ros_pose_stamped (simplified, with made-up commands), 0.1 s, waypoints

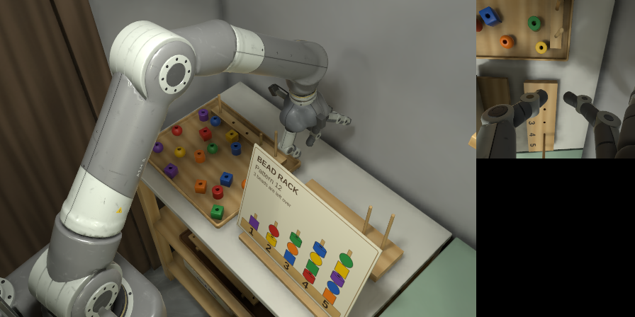R 679 -14 160, 8 -1 -100, 99 -12 8, 25, tips 0 -25 176, 30 123 159, 0 23 178, -30 125 157. Base. Camera -20 -485 1116, 45 46 -77, 67 -74 -5
pose: {position: {x: 0.6786, y: -0.0138, z: 0.1598}, orientation: {x: 0.748, y: 0.662, z: 0.026, w: 0.032}}
gripper: {position: 0.0251}
thumb: {thumb_x: 0.0000, thumb_y: -0.0253, thumb_z: 0.1756}
index: {index_x: 0.0303, index_y: 0.1226, index_z: 0.1589}
middle: {middle_x: 0.0000, middle_y: 0.0232, middle_z: 0.1781}
ring: {ring_x: -0.0303, ring_y: 0.1247, ring_z: 0.1568}
base: {forward: 0.0000, left: 0.0000, turn_left: 0.000}

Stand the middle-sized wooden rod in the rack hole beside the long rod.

pose: {position: {x: 0.6954, y: 0.0705, z: 0.1502}, orientation: {x: 0.742, y: 0.669, z: 0.028, w: 0.031}}
gripper: {position: 0.0249}
thumb: {thumb_x: 0.0000, thumb_y: -0.0259, thumb_z: 0.1756}
index: {index_x: 0.0303, index_y: 0.1253, index_z: 0.1563}
middle: {middle_x: 0.0000, middle_y: 0.0231, middle_z: 0.1781}
ring: {ring_x: -0.0303, ring_y: 0.1237, ring_z: 0.1579}
base: {forward: 0.0009, left: 0.0000, turn_left: 0.001}
